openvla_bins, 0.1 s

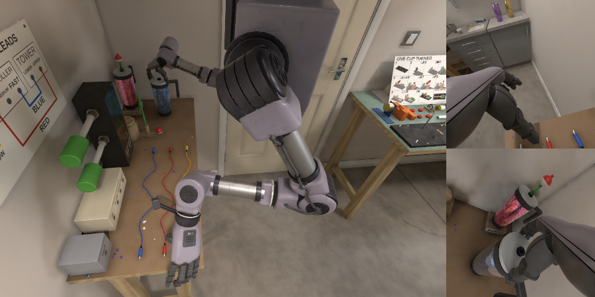R -336 -363 1217, 3 57 82, -92 -31 25, 83, tips 14 -1 125, 25 97 126, 5 98 125, -12 43 56, -28 40 51. L -146 305 639, -41 63 66, -24 -77 59, 96, tips 15 12 123, 26 -105 124, 5 -106 125, -16 -106 122, -40 -102 103. Base. Camera 813, 3 -72 -70

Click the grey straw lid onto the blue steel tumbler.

128 129 129 128 128 128 181 128 128 128 128 128 128 128 128 128 128 128 128 128 128 128 128 128 128 128 128 128 255 128 128 128 128 128 128 128 128 128 128 128 128 128 128 128 128 128 128
